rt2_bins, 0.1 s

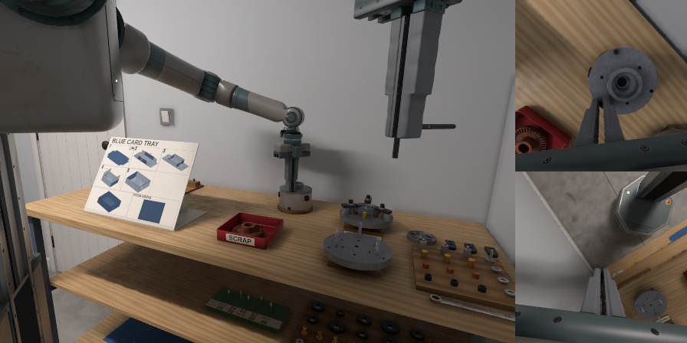R 426 -358 371, 0 0 -100, -6 100 0, 4. L 662 342 96, 0 0 -100, 100 9 0, 9. Base. Camera 167 -599 390, 35 91 -21, 93 -36 1

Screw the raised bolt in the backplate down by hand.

0 128 128 128 128 128 128 255 128 128 128 127 128 84 255 128 128 128
